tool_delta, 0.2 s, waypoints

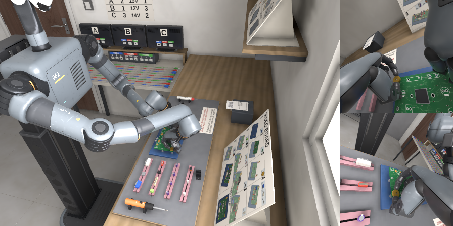R -42 811 771, 0 100 0, -68 0 73, 8, tips 17 27 107, 25 59 109, 6 44 75, -13 41 66. L -2 811 909, 0 100 1, -99 0 -15, 6, tips 17 -30 108, 25 -61 109, 6 -44 75, -13 -40 67. Base. Camera 1653, -4 61 79, 100 6 0

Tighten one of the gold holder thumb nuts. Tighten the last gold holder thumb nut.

R499499500500501500492t502515494i499489492m500500497r500500497 L500500501500500499494t503484492i498517489m500500497r500500497 B500500500
